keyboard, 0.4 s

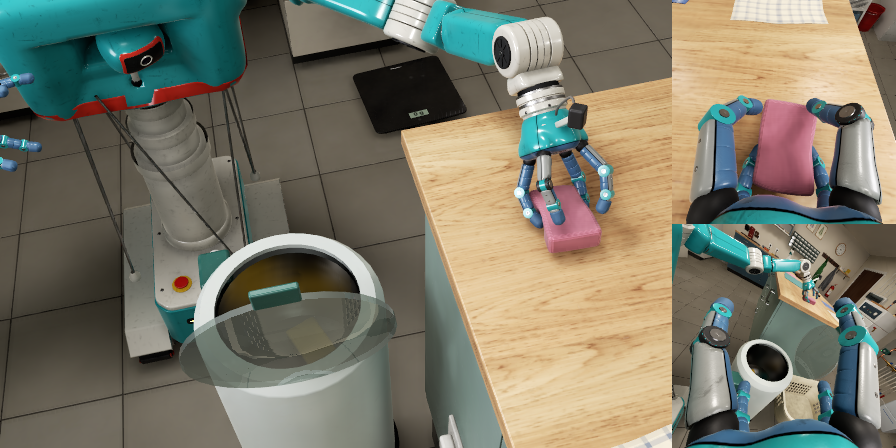R -520 719 814, 99 12 1, -2 25 -97, 126, tips 0 -73 123, 72 0 123, 0 72 123, -72 0 123. L 228 762 626, 19 61 -77, -55 -58 -60, 69, tips 0 40 123, 39 0 123, 0 -42 123, -42 0 123. Camera 1702, -7 77 63, 100 9 0

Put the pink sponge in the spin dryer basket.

L> r4 w1 x4 thumb 0 -3 -1 index -4 0 -1 middle 0 3 -1 ring 2 0 -1
